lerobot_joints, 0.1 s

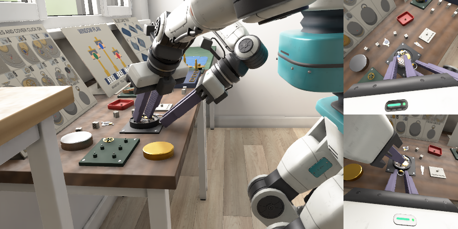R joints 91 -14 -122 106 -138 94 -44, 433 61 19, 79 -5 -62, -7 -100 0, 24. L joints 82 48 -99 116 -118 44 29, 492 72 37, 39 -47 -79, -75 -66 2, 23. Torso joints 226. Base. Camera 337 804 272, 11 -95 -31, -99 -9 -6
{"right_j1.pos": 91.4, "right_j2.pos": -13.5, "right_j3.pos": -121.9, "right_j4.pos": 106.3, "right_j5.pos": -138.3, "right_j6.pos": 94.3, "right_j7.pos": -44.1, "right_grip.pos": 19, "left_j1.pos": 81.6, "left_j2.pos": 48.5, "left_j3.pos": -99.2, "left_j4.pos": 115.8, "left_j5.pos": -118.3, "left_j6.pos": 43.5, "left_j7.pos": 29.2, "left_grip.pos": 18, "t1.pos": 225.6, "forward.pos": 0.0, "left.pos": 0.0, "turn_left.pos": 0.0}

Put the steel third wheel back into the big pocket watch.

{"right_j1.pos": 91.4, "right_j2.pos": -13.5, "right_j3.pos": -121.9, "right_j4.pos": 106.3, "right_j5.pos": -138.3, "right_j6.pos": 94.3, "right_j7.pos": -44.1, "right_grip.pos": 11, "left_j1.pos": 81.7, "left_j2.pos": 48.4, "left_j3.pos": -99.2, "left_j4.pos": 115.8, "left_j5.pos": -118.4, "left_j6.pos": 43.6, "left_j7.pos": 29.2, "left_grip.pos": 26, "t1.pos": 225.6, "forward.pos": 0.0, "left.pos": 0.0, "turn_left.pos": 0.0}
